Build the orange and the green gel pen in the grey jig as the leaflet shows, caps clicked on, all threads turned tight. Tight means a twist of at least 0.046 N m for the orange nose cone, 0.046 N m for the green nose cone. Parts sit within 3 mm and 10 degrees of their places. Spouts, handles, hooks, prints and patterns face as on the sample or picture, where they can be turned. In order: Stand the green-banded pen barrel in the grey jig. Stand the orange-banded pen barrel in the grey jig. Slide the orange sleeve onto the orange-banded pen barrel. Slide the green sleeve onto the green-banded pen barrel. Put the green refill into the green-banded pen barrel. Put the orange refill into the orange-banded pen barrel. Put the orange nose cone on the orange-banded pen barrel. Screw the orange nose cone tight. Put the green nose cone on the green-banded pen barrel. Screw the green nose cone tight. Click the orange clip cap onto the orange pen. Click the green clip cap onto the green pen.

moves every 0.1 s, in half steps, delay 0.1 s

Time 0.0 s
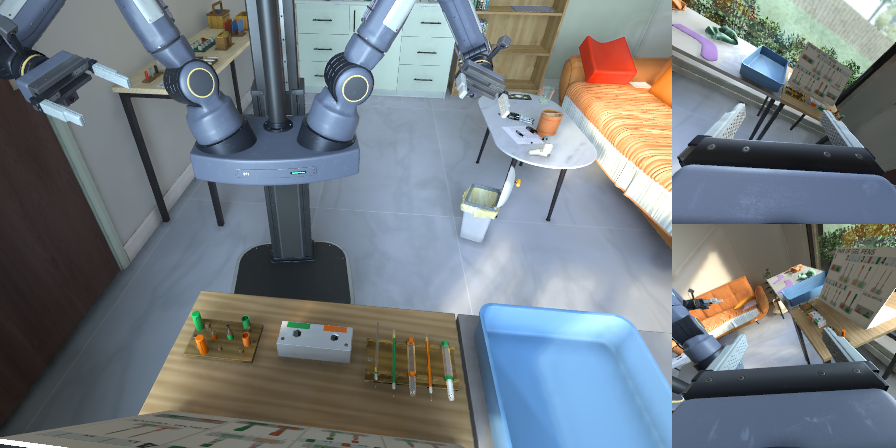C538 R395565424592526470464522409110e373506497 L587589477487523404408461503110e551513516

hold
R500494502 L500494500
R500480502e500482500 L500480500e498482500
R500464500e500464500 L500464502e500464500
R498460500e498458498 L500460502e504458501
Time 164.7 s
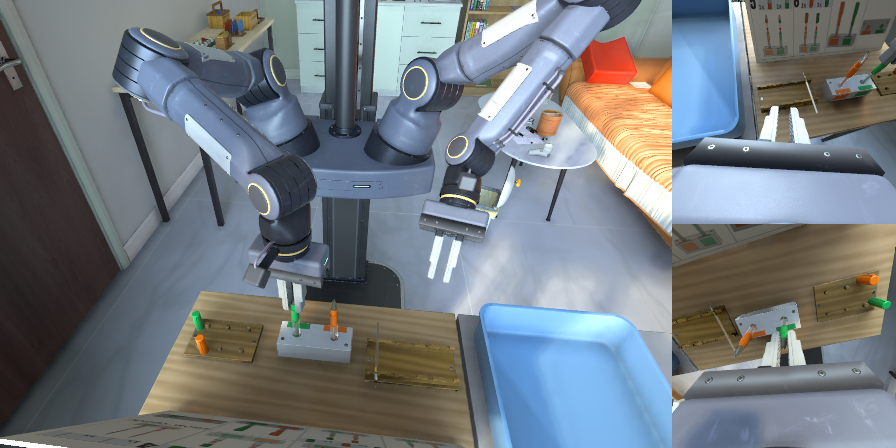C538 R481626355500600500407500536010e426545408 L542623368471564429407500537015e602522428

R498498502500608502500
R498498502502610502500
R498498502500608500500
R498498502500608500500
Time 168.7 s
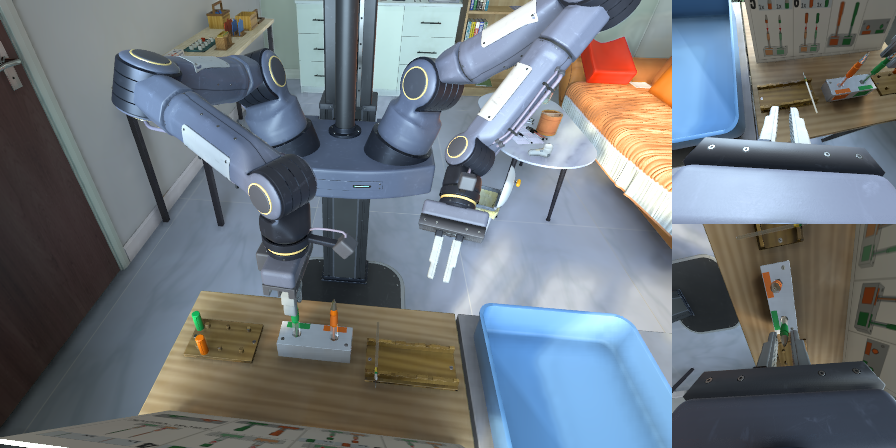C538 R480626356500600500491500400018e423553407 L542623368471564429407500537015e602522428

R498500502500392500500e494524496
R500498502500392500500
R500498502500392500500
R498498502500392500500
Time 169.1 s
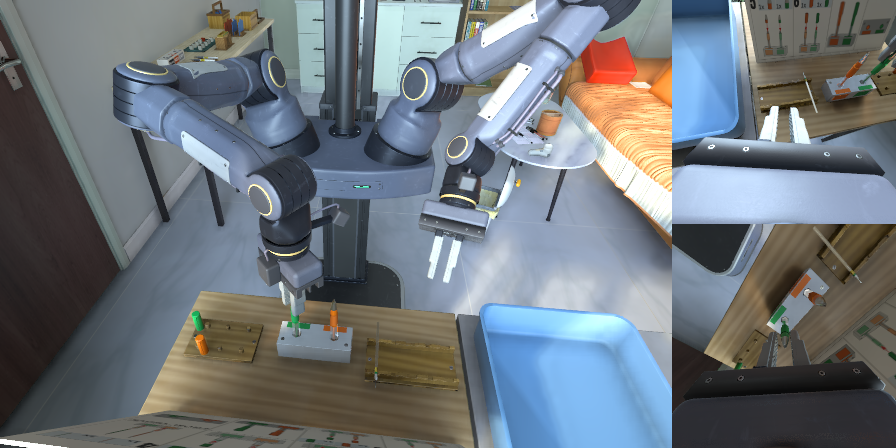C538 R480626356500600500560500420018e422557406 L542623368471564429407500537015e602522428

R498498502500392500500
R500498502500400500500
R500500502500436500500
hold
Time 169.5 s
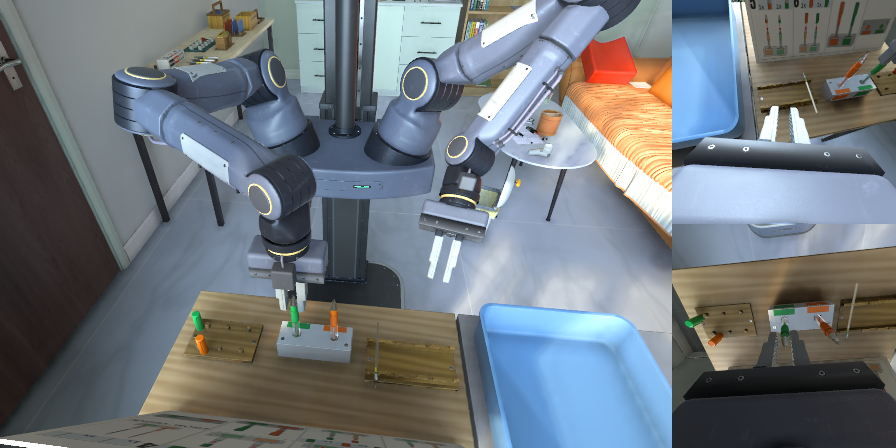C538 R480625356500600500600500498018e421559406 L542623368471564429407500537015e602522428

R498498502500496500500
hold
hold
R500500502500502500490
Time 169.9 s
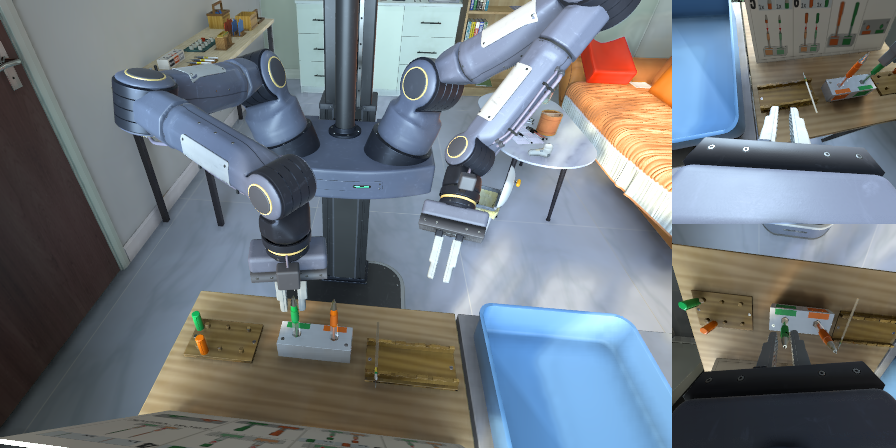C538 R480626356500600500600500508018e421559406 L542623368471564429407500537015e602522428

hold
hold
hold
hold
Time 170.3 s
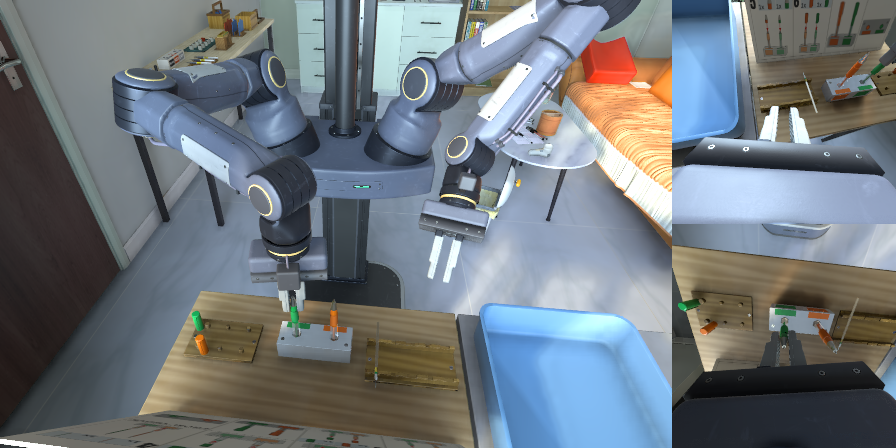C538 R480626356500600500600500507011e421559406 L542623368471564429407500537015e602522428

hold
R498498502500500500497
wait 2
R500498502500546500500
R500498502500592500500
R498498502500610500500e502496500
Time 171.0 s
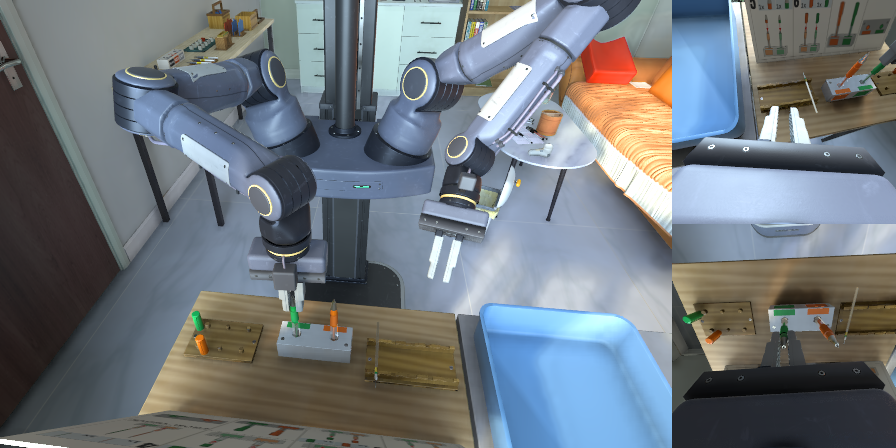C538 R480626356500600500598500483010e421558406 L542623368471564429407500537015e602522428

R498498502500608500500
R498498502498610500500
R498498502498608500500
R498498502500608500500
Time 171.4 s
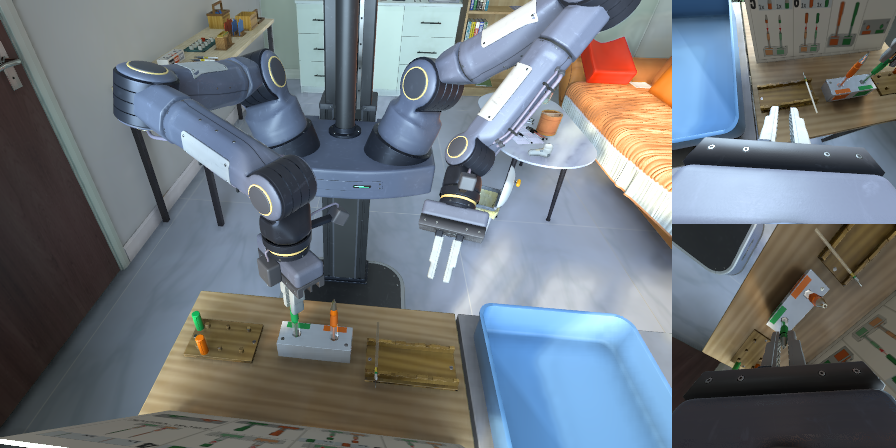C538 R481626356500600500562500421010e422556406 L542623368471564429407500537015e602522428

R498498502500612500500
R498498502500610502500
R498498502500610502500e506490502
R498498502500610500500
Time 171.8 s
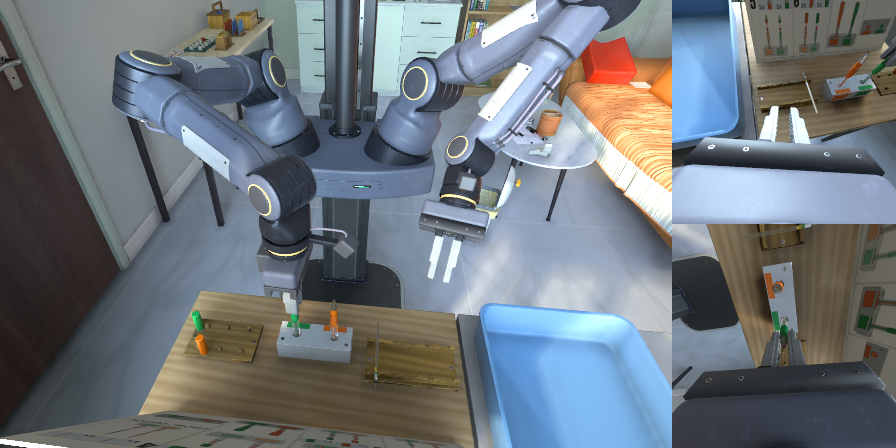C538 R481626356500600500473500404010e423553407 L542623368471564429407500537015e602522428

R498498502500610500500
R498498502500608502500
R498498502500604502500
R498498502500580502500
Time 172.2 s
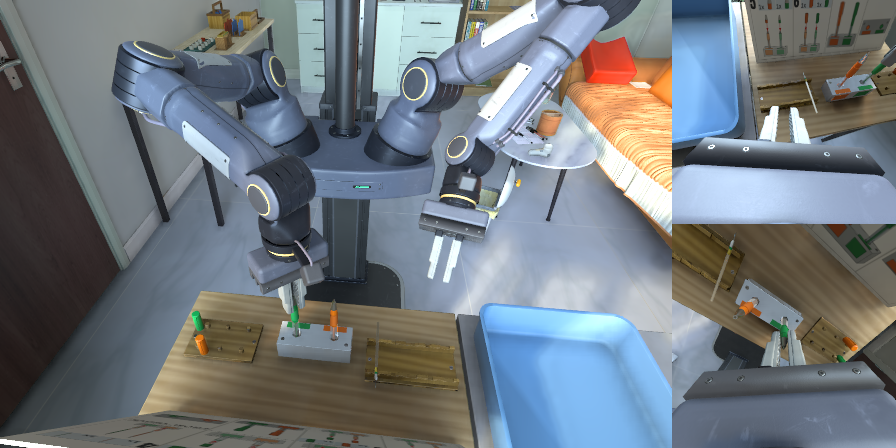C538 R481626355500600500416500446010e424549407 L542623368471564429407500537015e602522428

R496498502500554502500
R498498504500538500500
R498498504500536500500
R498500502500534502500
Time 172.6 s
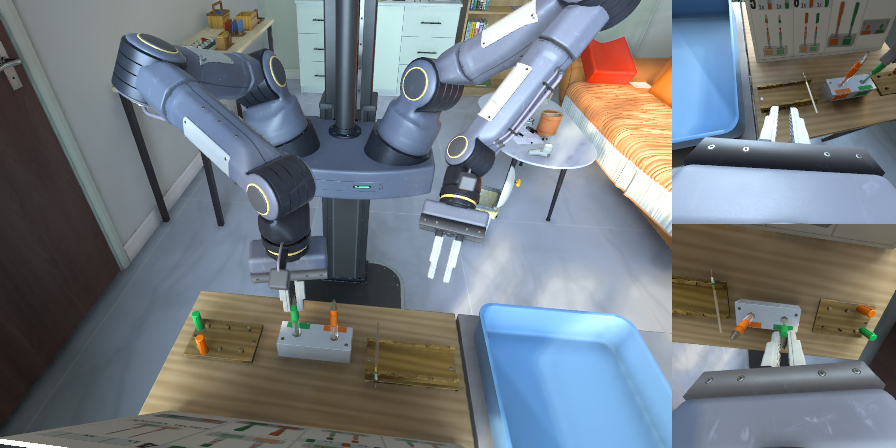C538 R481625355501600500400501494010e425547408 L542623368471564429407500537015e602522428

R498500502500540502500
R498498502500566502500e506496500
R498498504500594500500
R498498502500610500500
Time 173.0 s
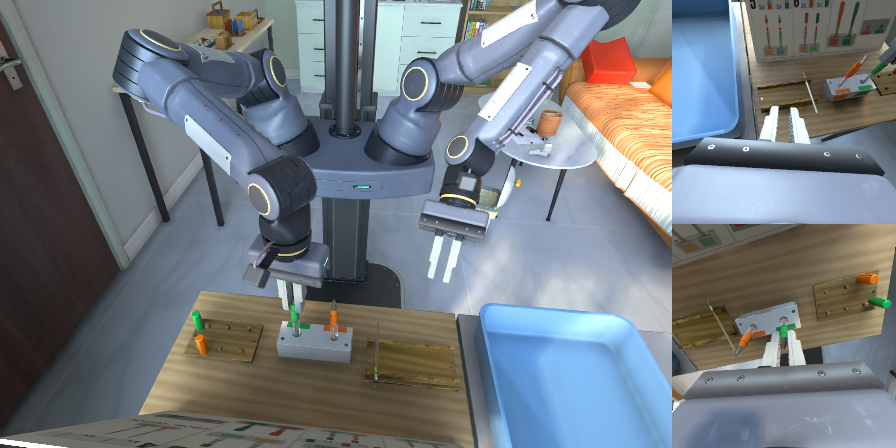C538 R481626355500600500404500527010e426546408 L542623368471564429407500537015e602522428

R498498502500606502500
R498498502500580502500
R496498504500552500500
R498498504500538500500
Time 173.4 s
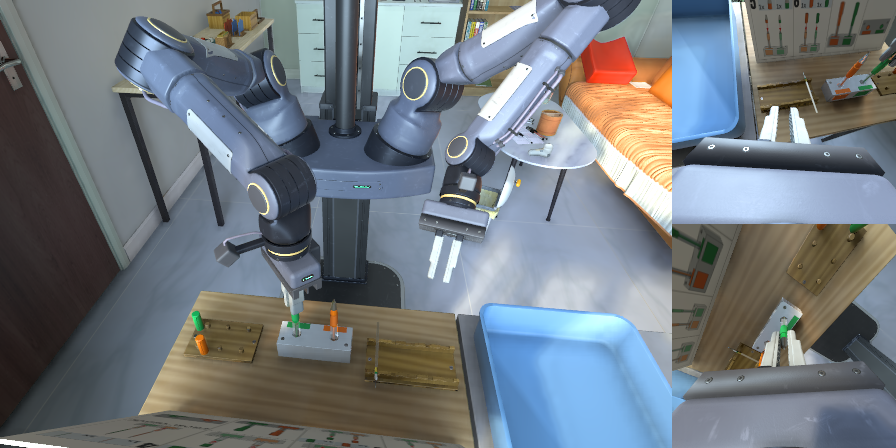C538 R481626355500600500450500587010e428542409 L542623368471564429407500537015e602522428

R498498502500536502500
R498498502502536502500
R498498502502536500500
R498498504500536500500
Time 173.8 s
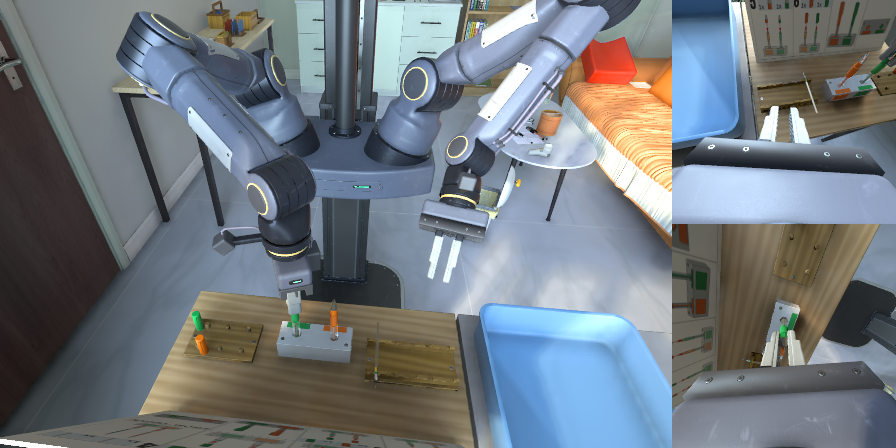C538 R480626355500600500477500597010e430540409 L542623368471564429407500537015e602522428

R498498504500536502500
R498498504500536502500
R498498504500536500500
R498498502500536500500
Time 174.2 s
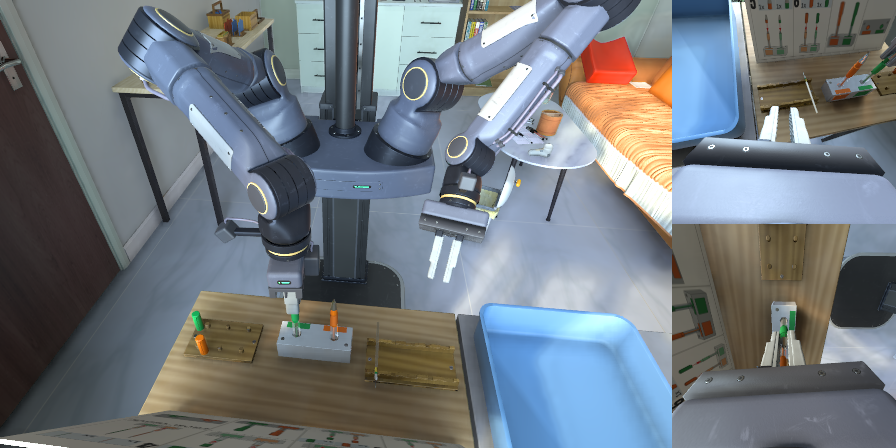C538 R480626355500600500505500600010e431539410 L542623368471564429407500537015e602522428

R498498502500536502500
R498498502500536502500
R498498502500488500500
hold
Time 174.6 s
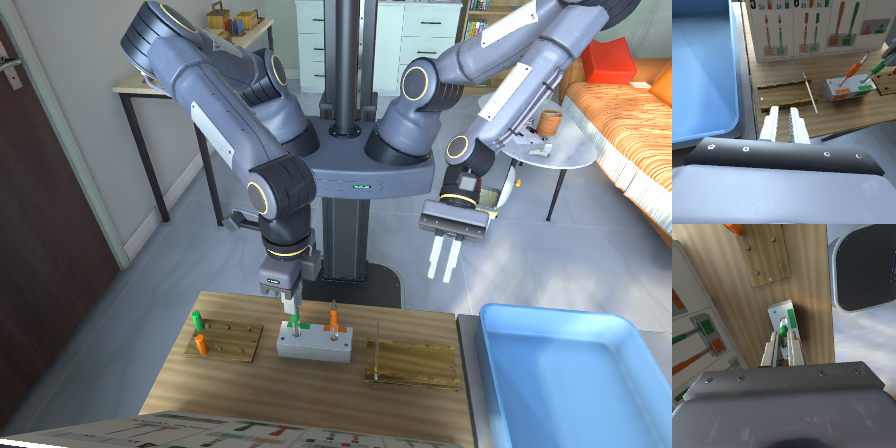C538 R480626356500600500527500596010e432537410 L542623368471564429407500537015e602522428

hold
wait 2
R500498502500502500510
hold
hold
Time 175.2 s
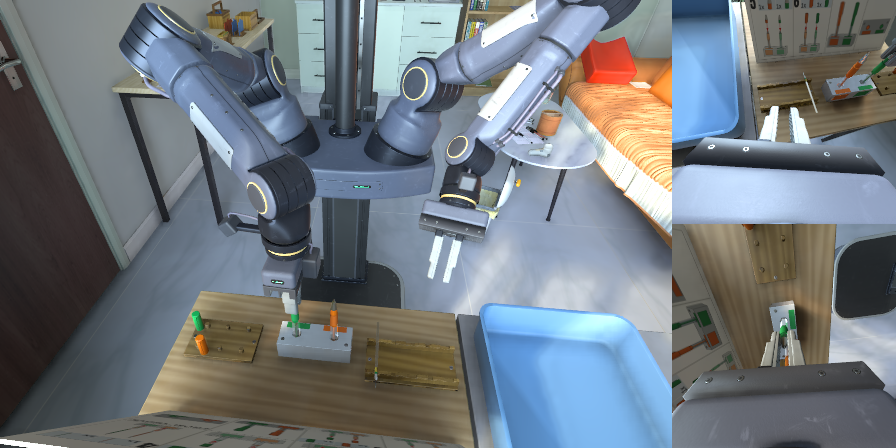C538 R480626355500600500517500599010e432538410 L542623368471564429407500537015e602522428

hold
hold
hold
hold
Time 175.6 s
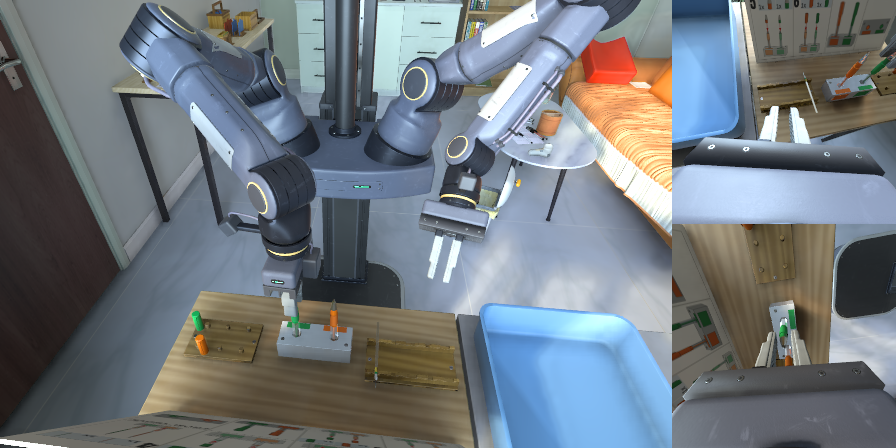C538 R480626356500600500517500598020e432538410 L542623368471564429407500537015e602522428

hold
R498496502500500500507
R498490502
R498482502
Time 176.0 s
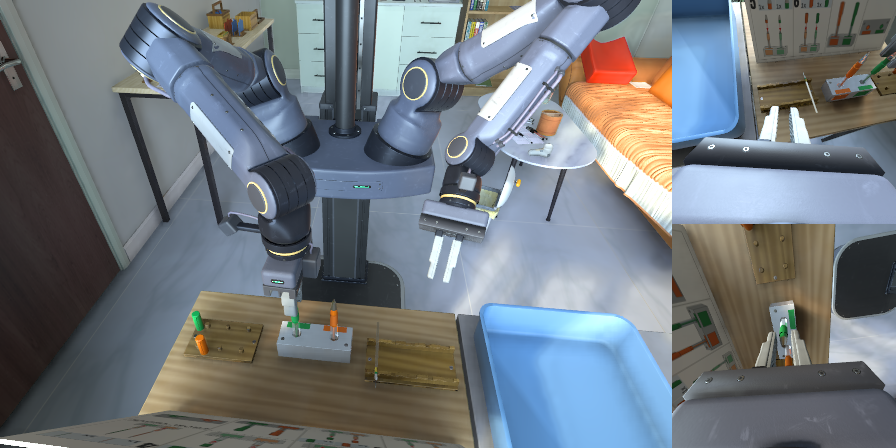C538 R480625356500600500517500599020e432538410 L542623368471564429407500537015e602522428

R500474502500498500500
R498468502500494500500
R492466502500488502500
R478468503500472508500
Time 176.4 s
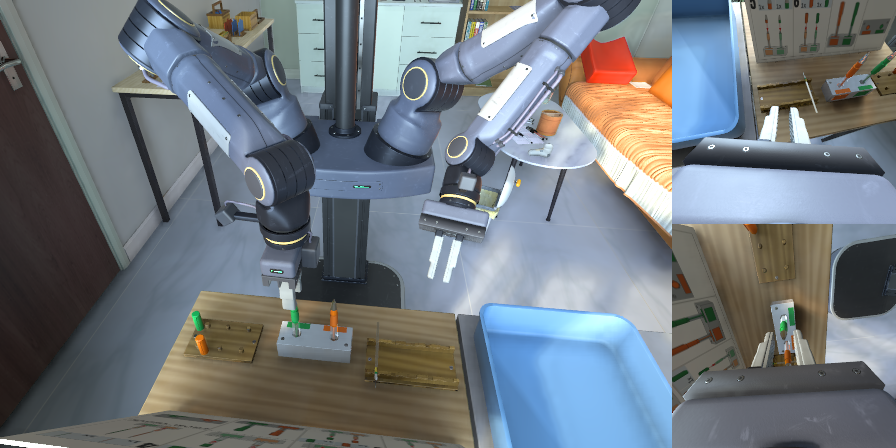C538 R480619355500600500514500599027e431536411 L542623368471564429407500537015e602522428

R464474504499452514500
R448486502495432520500
R438496499493418524500
R432504497489410527500
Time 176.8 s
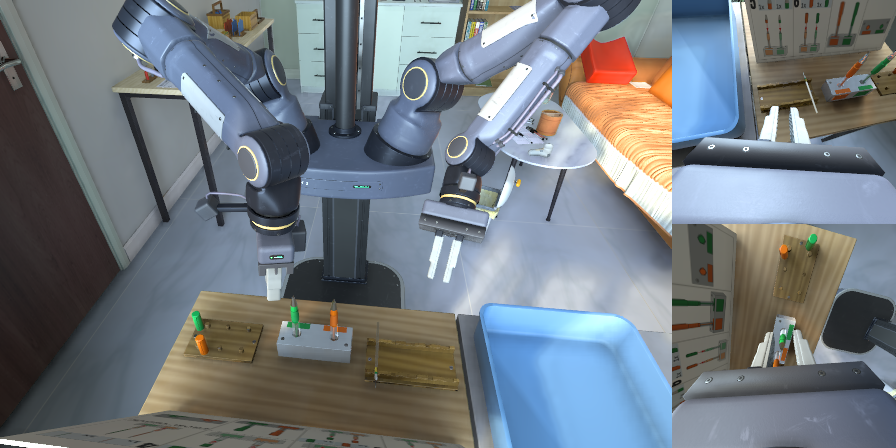C538 R473615356490599497481502598027e429532414 L542623368471564429407500537015e602522428

R432510495485408525500
R434514495481408521500
R438518495479408517500e430490543
R442518495474408511500
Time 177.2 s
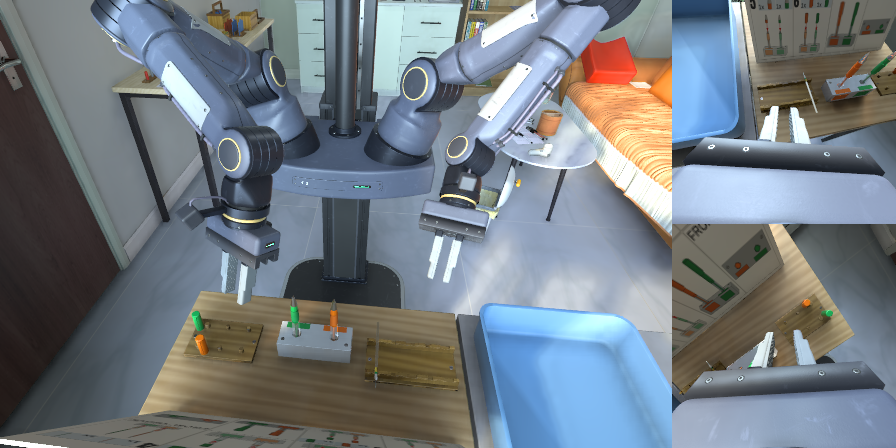C538 R457618354482594471417501555027e420528420 L542623368471564429407500537015e602522428

R446520494472408507500
R454520496474416503500
R460520498476422499500
R466516500480432497500
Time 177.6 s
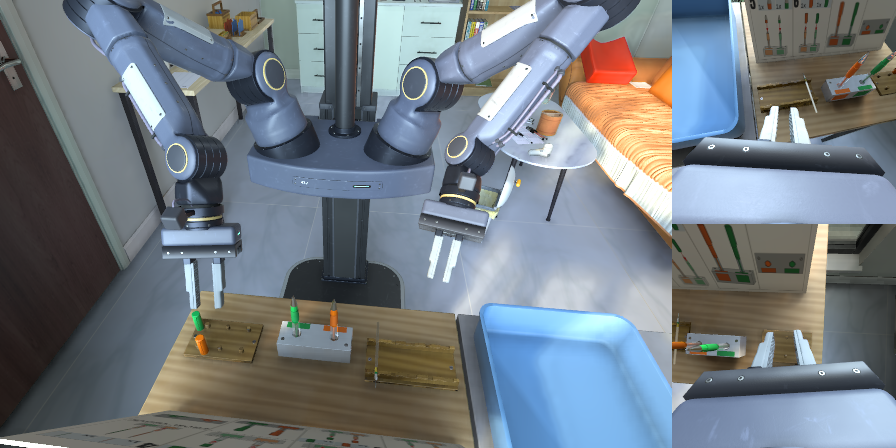C538 R445623353506586449400501491027e403528432 L542623368471564429407500537015e602522428

R472514501484440497500e420568542
R476514499486448495500e412598542
R478514501486454493500e420614542
R480514503488454493500
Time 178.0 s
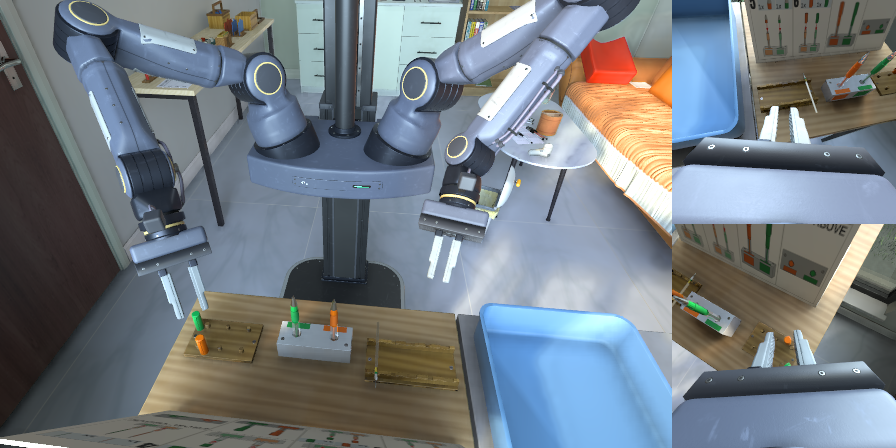C538 R439626352531579447413501450027e386542442 L542623368471564429407500537015e602523428

R480516503488450493500
R482522503487444489500
R484524505487444487500
R490526504489448488500
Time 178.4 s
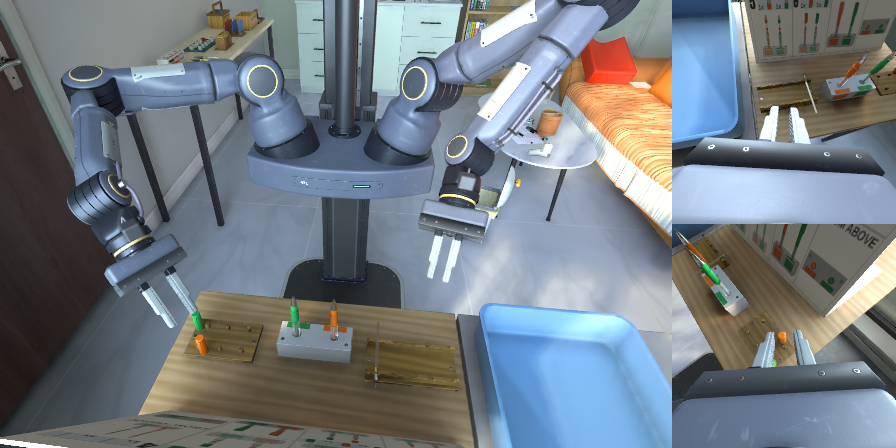C538 R435630353553572455435501424027e374571450 L542623368471564429407500537015e602522428

R498524504492456490500e519582479
R504518502494472492500e517554481
R504510502498486498500e511524487
R504502502e506506492
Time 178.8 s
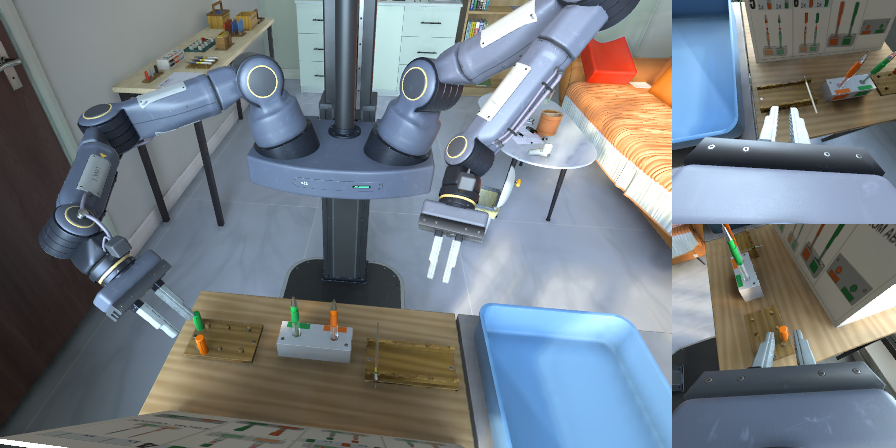C538 R434635353571564471462500408027e377590447 L542623368471564429407500537015e602522428

R502502502e502502498
Re502502496
hold
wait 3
R502498502
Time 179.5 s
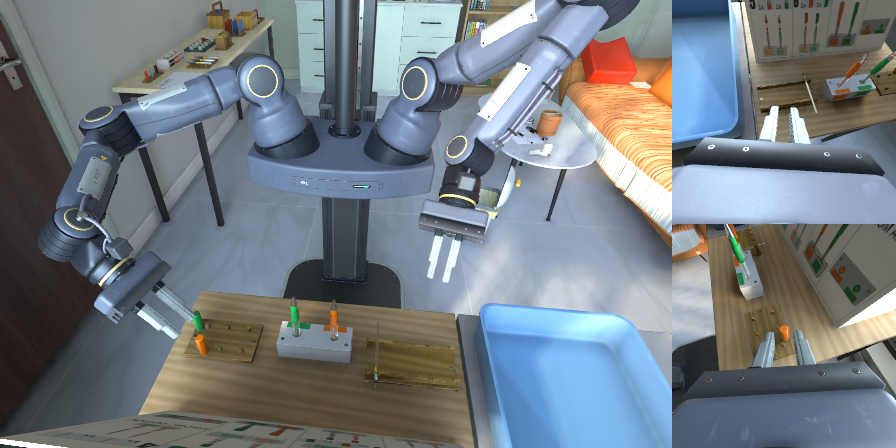C538 R434636353571564472463500407027e378591446 L542623368471564429407500537015e602522428

hold
hold
hold
R504502500
R508508498
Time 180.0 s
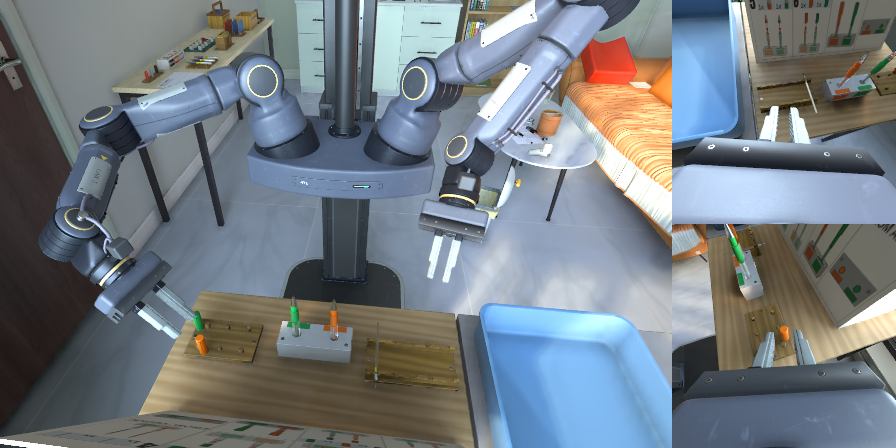C538 R434636353571564472463500407027e378591446 L542623368471564429407500537015e602522428

R514516497
R520524495
R522528493
R522528493
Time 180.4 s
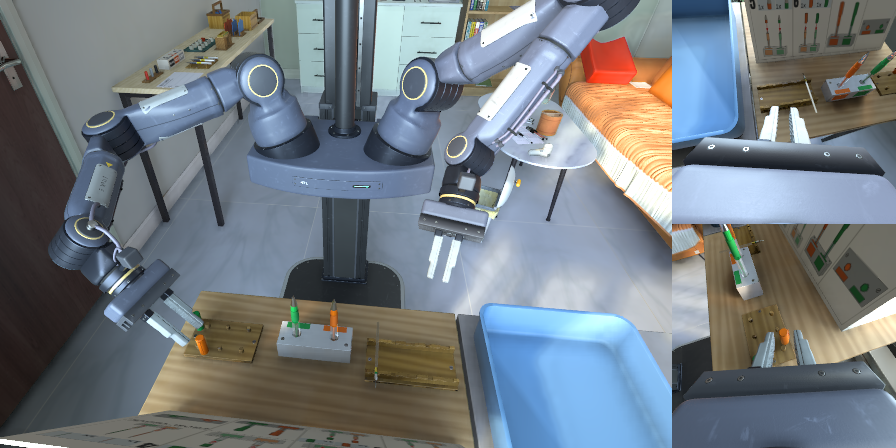C538 R438640352571564472463500407027e379593445 L542623368471564429407500537015e602522428

R518522495498500500500
R514516497
R508510500
R504506500
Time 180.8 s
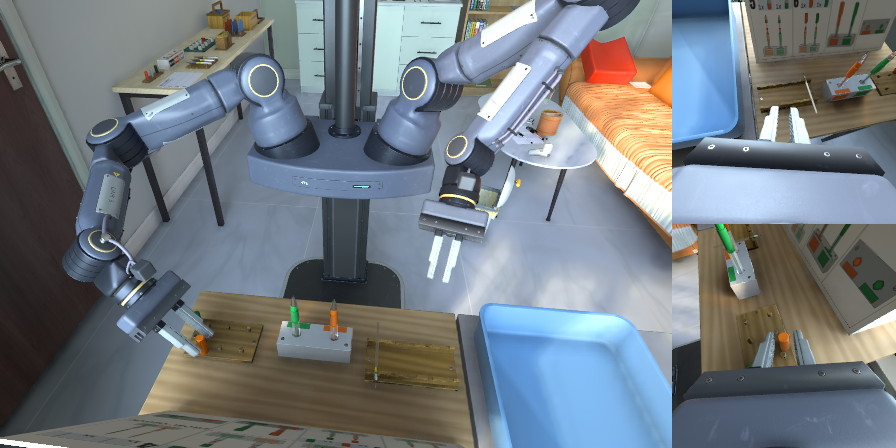C538 R441645351571564472463500407027e381596443 L542623368471564429407500537015e602522428

hold
hold
R502498502
hold
R500498502500500500482
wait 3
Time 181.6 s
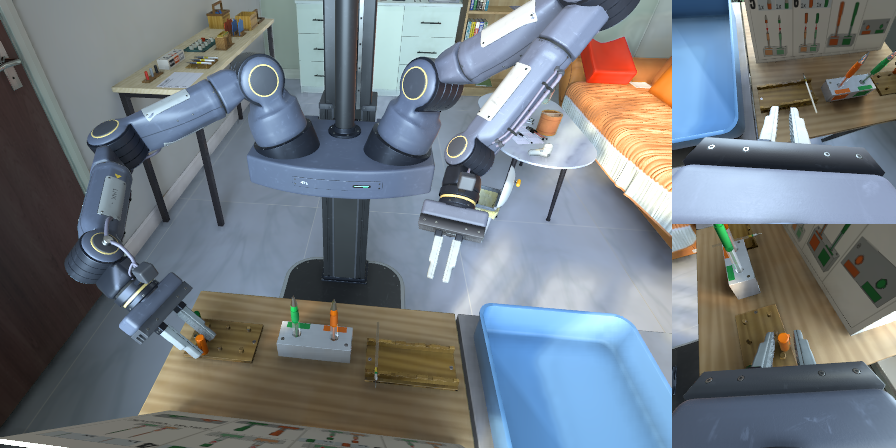C538 R442646350571564472463500407027e381597442 L542623368471564429407500537015e602522428

hold
hold
hold
R502498502500500500494
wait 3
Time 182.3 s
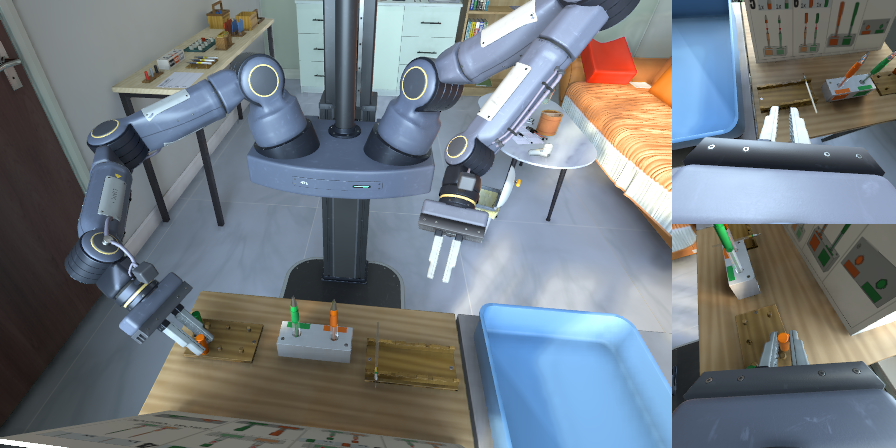C538 R442646350571564472463500407015e381597442 L542623368471564429407500537015e602522428

R500494500
R500490500
R502480502500502502500
R506468502502508504500
R512454499504520508500
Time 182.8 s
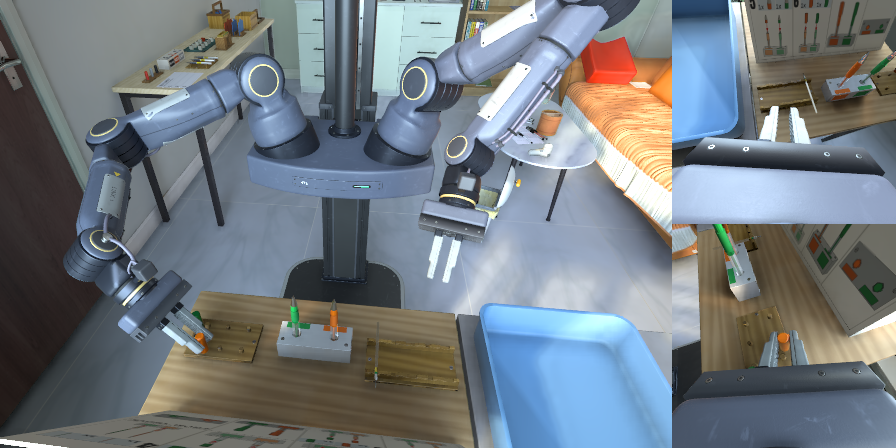C538 R442644350571565471463500407015e381595442 L542623368471564429407500537015e602522428

R522444499506530510500
R534440498509538514500
R542442498509542514500
R548446500509544512500e531358467
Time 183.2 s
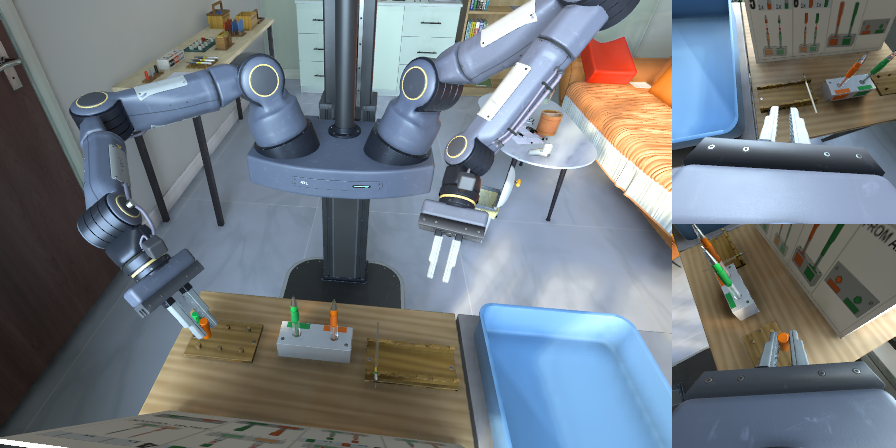C538 R447632350558571461444500417015e378578442 L542623368471564429407500537015e602522428

R550450500508544508500e550354464
R550456500506542504500e564368465
R550458502504542504500e575386469
R552460502504542502500e579406470
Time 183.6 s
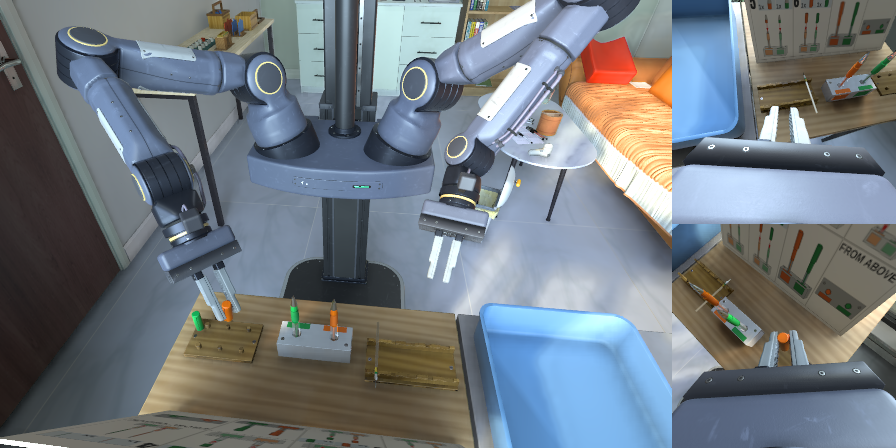C538 R457622349539577449421500439015e388547435 L542623368471564429407500537015e602522428

R556460501502544500500e577430470
R562460503500550498500e575452467
R566462503496552498500e574472461
R572464505492554498500e584486452
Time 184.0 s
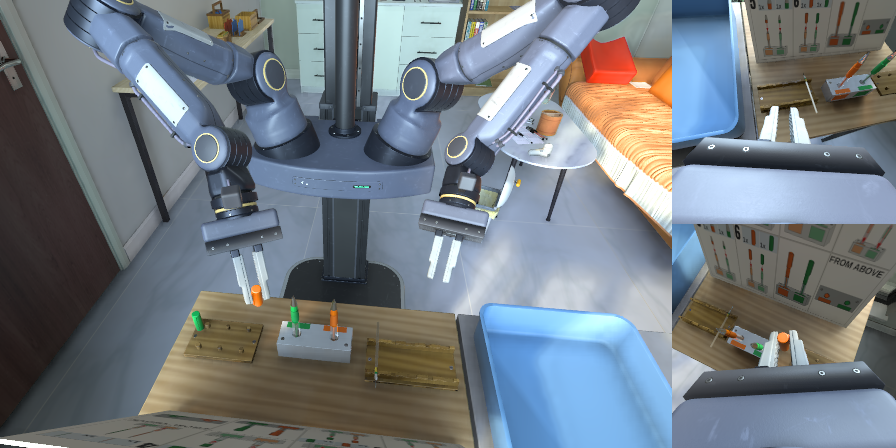C538 R468614349522578442407499464015e405531428 L542623368471564429407500537015e602522428

R576468507488556499500e596496446
R576480508484556499500
R570496509482552501500
R556512507482546503500
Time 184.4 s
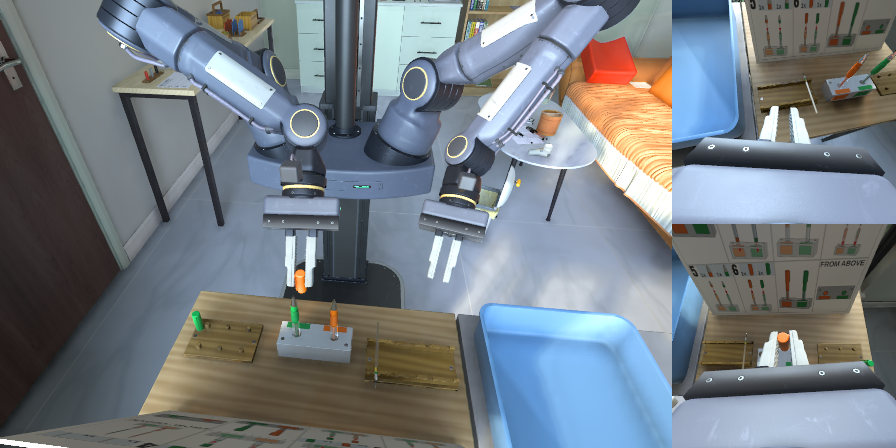C538 R486607350494573431400500509015e426529417 L542623368471564429407500537015e602522428

R538520508486534503500
R518518507490520502500
R506512504494510502500
R500506502498504500500
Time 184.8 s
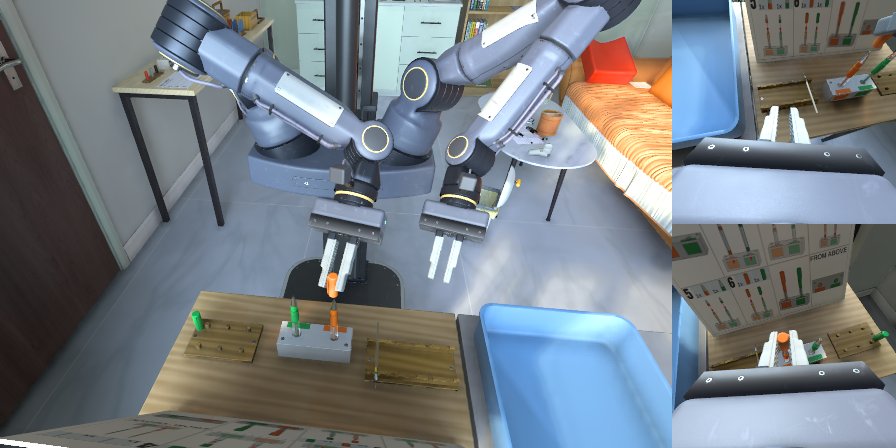C538 R496610351473564428406500535015e445535409 L542623368471564429407500537015e602522428

hold
hold
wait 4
R496498504
hold
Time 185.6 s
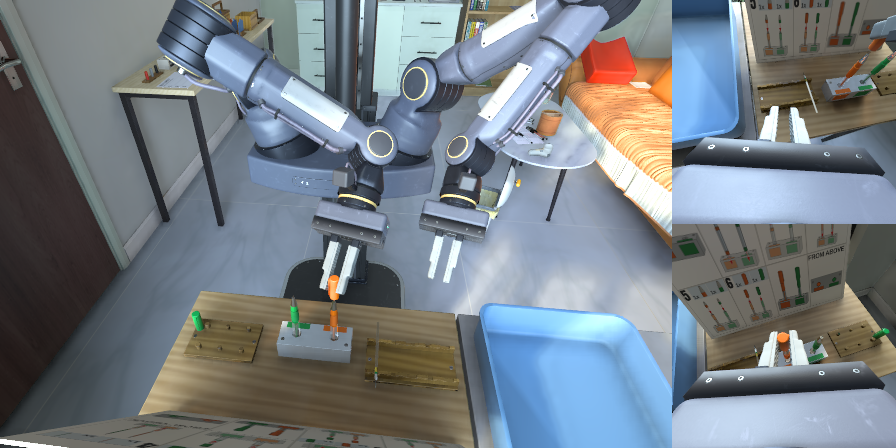C538 R496611351472564428407500536015e446535409 L542623368471564429407500537015e602522428

hold
hold
R498500502500504500500
R498502502500510500500
R498506502500516500500
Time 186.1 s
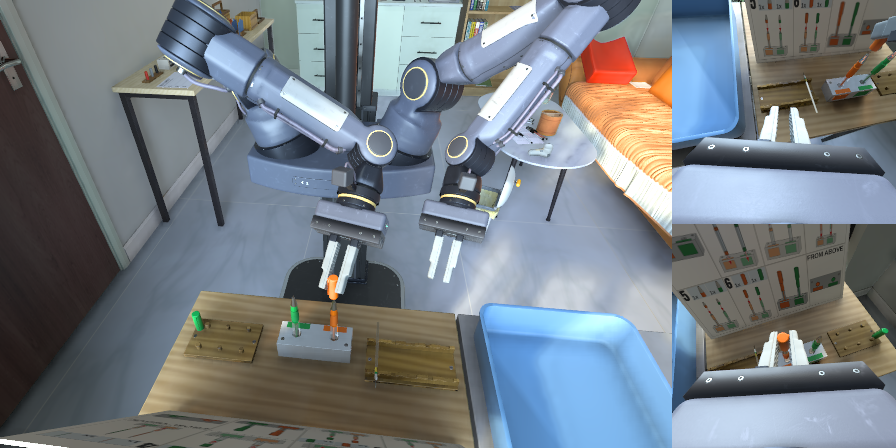C538 R496611351472564428407500537015e446535409 L542623368471564429407500537015e602522428

R496510504500520500500
R496516504500518500500
R498518502500510500500
R498520502500504500500
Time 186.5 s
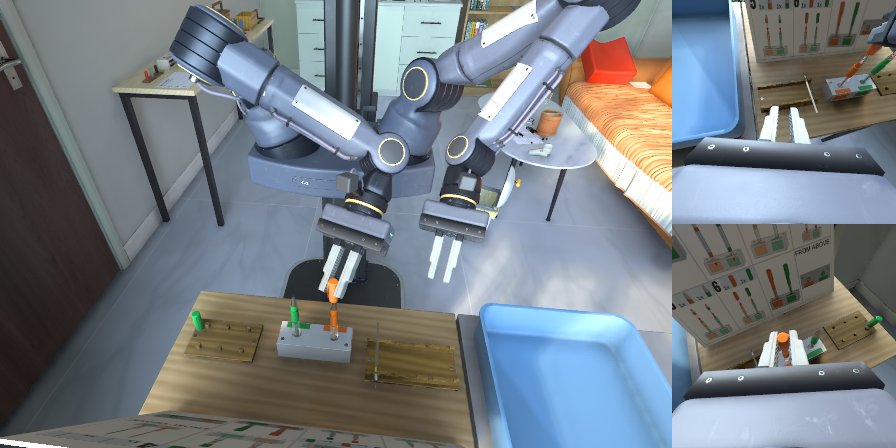C538 R496614352462564433413500549015e451538407 L542623368471564429407500537015e602522428

R498520502
R498516502
R498508502
hold
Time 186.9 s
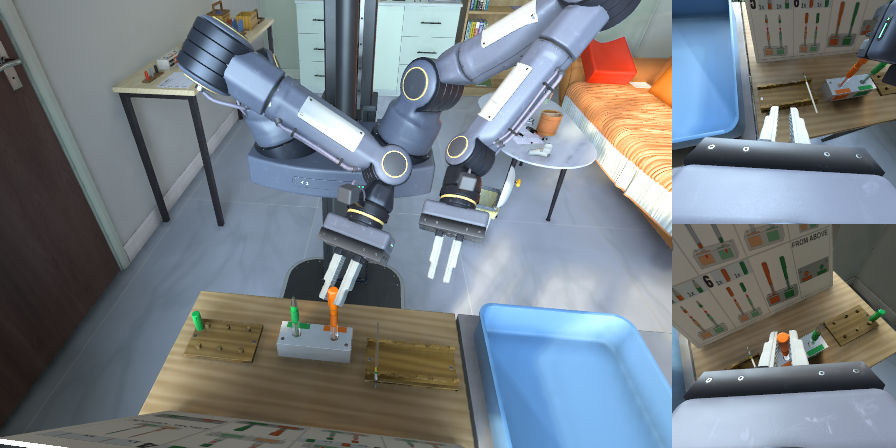C538 R496618352461564434414500551015e453541406 L542623368471564429407500537015e602522428

R498500502
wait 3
R498500502
R498504502
R498506502
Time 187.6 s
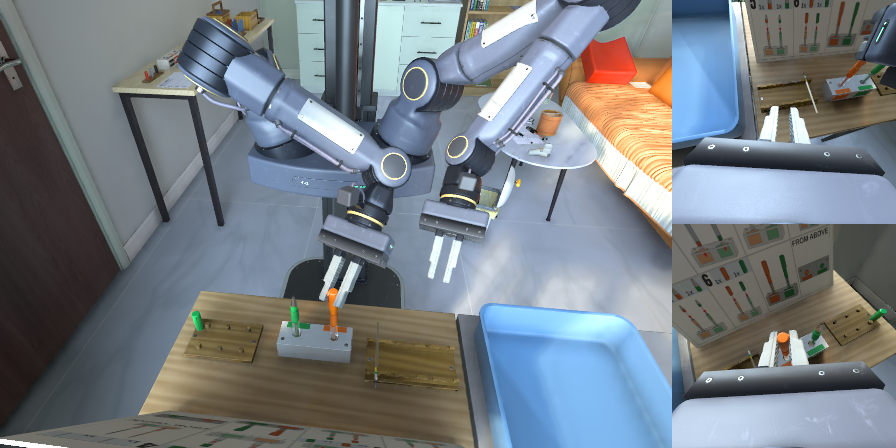C538 R496619352461564434414500551015e453541406 L542623368471564429407500537015e602522428

R498508502
R498510502
R498510502
R498510502
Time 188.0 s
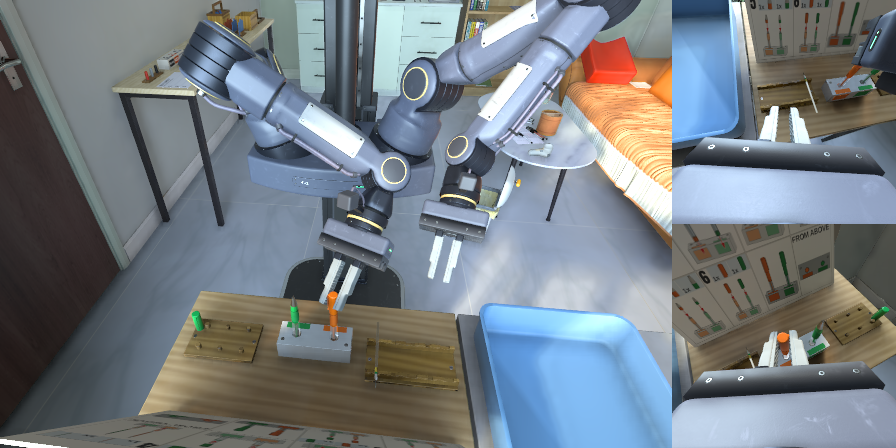C538 R495621352461564434414500551015e453543405 L542623368471564429407500537015e602522428

R498514502
R498518502
R498522504
R496524502
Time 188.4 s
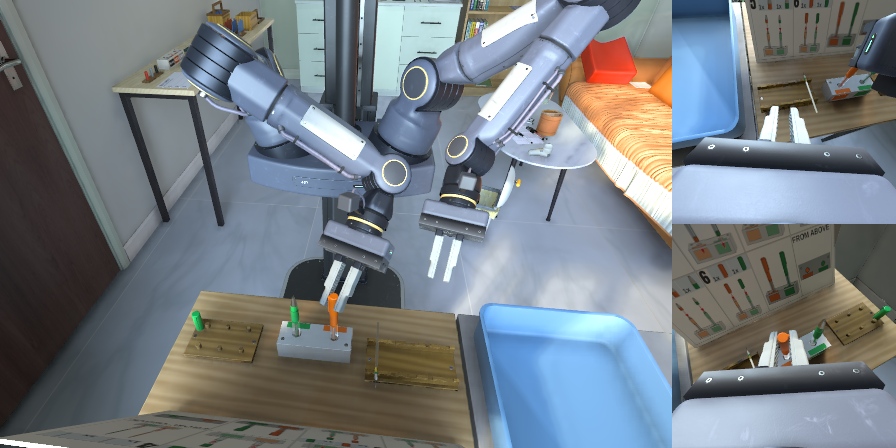C538 R496622351461563433414500551015e454543405 L542623368471564429407500537015e602523428

R496526502
R498500500500500500500
R498500502502500500500
R496500500
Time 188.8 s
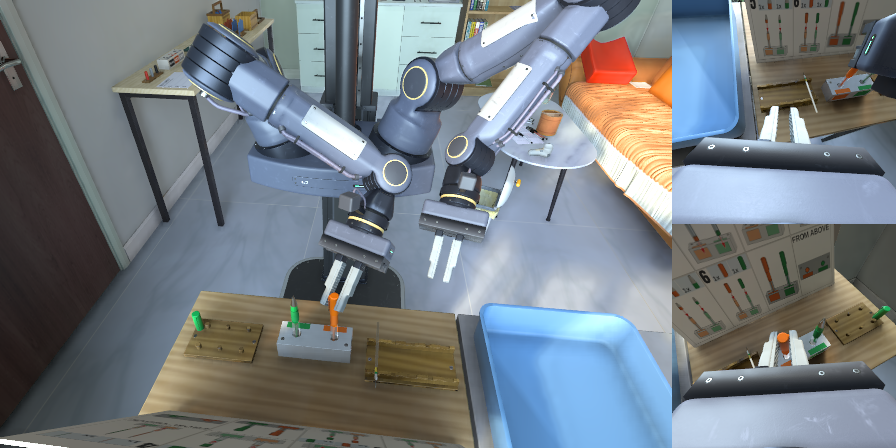C538 R496622352460563433414500551015e454543405 L542623368471564429407500537015e602523428

hold
hold
R498500502
R498500502500500498512
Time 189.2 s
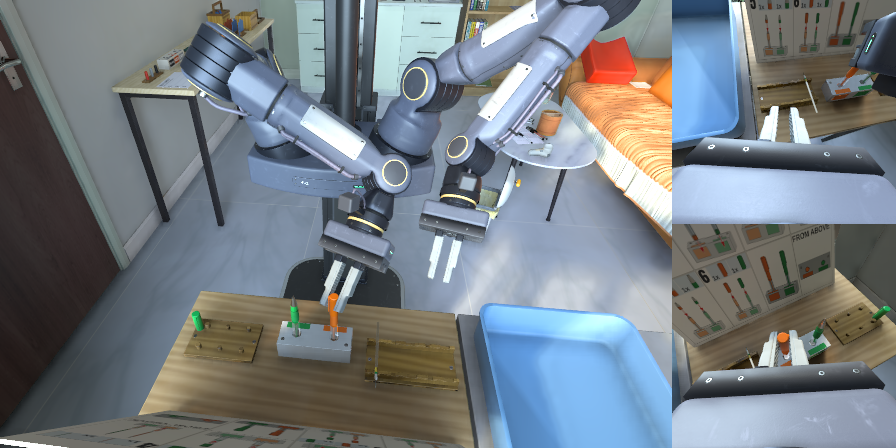C538 R496622351461564434414500551015e454543405 L542623368471564429407500537015e602522428

hold
hold
R498500502500500500500
hold
